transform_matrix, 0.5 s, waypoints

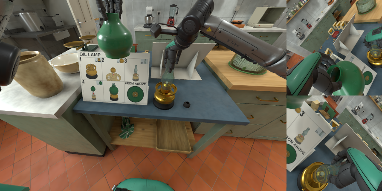R 566 -73 241, 2 -4 -100, 99 17 1, 31, tips 16 25 124, 21 69 125, 4 72 126, -12 64 122, -27 66 109. L 569 159 432, 0 -1 -100, -89 45 0, 47, tips 16 -17 124, 20 -79 125, 4 -81 125, -12 -72 122, -27 -75 109. Base. Head 5 37. Camera 141 8 460, 72 7 -69, 9 -100 -1
right matrix: -0.171 0.985 0.019 0.566 0.985 0.171 -0.036 -0.073 -0.039 0.012 -0.999 0.241; gripper: 0.031; thumb: 0.016 0.025 0.124; index: 0.021 0.069 0.125; middle: 0.004 0.072 0.126; ring: -0.012 0.064 0.122; little: -0.027 0.066 0.109
left matrix: -0.453 -0.892 0.000 0.569 -0.892 0.453 -0.010 0.159 0.009 -0.005 -1.000 0.432; gripper: 0.047; thumb: 0.016 -0.017 0.124; index: 0.020 -0.079 0.125; middle: 0.004 -0.081 0.125; ring: -0.012 -0.072 0.122; little: -0.027 -0.075 0.109
base: 0.000 0.000 0.000
head: 0.090 0.642

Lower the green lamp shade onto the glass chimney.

right matrix: -0.171 0.985 0.019 0.566 0.984 0.172 -0.036 -0.073 -0.039 0.013 -0.999 0.238; gripper: 0.037; thumb: 0.015 0.021 0.125; index: 0.021 0.073 0.126; middle: 0.003 0.075 0.126; ring: -0.012 0.068 0.122; little: -0.027 0.070 0.109
left matrix: -0.453 -0.892 0.001 0.569 -0.892 0.453 -0.009 0.159 0.008 -0.005 -1.000 0.433; gripper: 0.032; thumb: 0.017 -0.057 0.110; index: 0.020 -0.054 0.120; middle: 0.005 -0.064 0.121; ring: -0.011 -0.071 0.122
